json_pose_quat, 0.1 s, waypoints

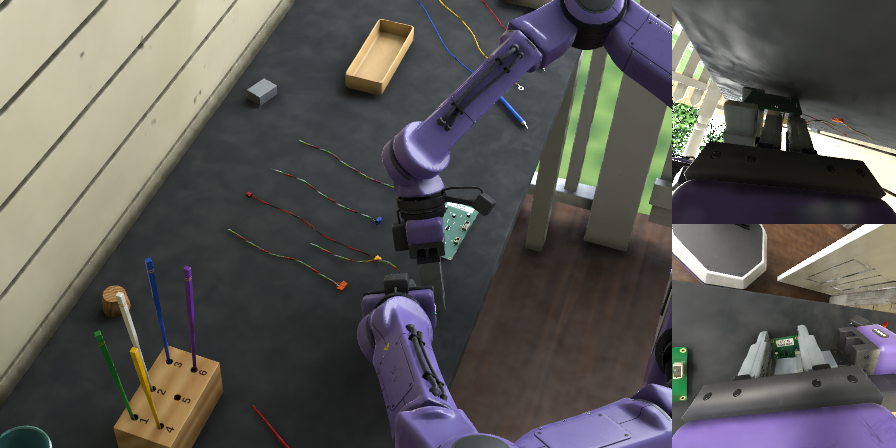R 431 28 28, -33 45 -83, -23 81 53, 39. L 476 34 29, 20 -80 -57, 92 35 -16, 13. Camera 190 1020 1228, 25 -65 -72, -93 -37 0
{"right": {"position": [0.431, 0.028, 0.028], "rotation": [0.132, 0.156, -0.943, -0.262], "gripper": 0.039}, "left": {"position": [0.476, 0.034, 0.029], "rotation": [0.336, 0.472, 0.749, -0.321], "gripper": 0.013}}

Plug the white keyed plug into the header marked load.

{"right": {"position": [0.431, 0.028, 0.029], "rotation": [0.134, 0.157, -0.944, -0.258], "gripper": 0.029}, "left": {"position": [0.474, 0.037, 0.022], "rotation": [0.327, 0.475, 0.752, -0.318], "gripper": 0.000}}
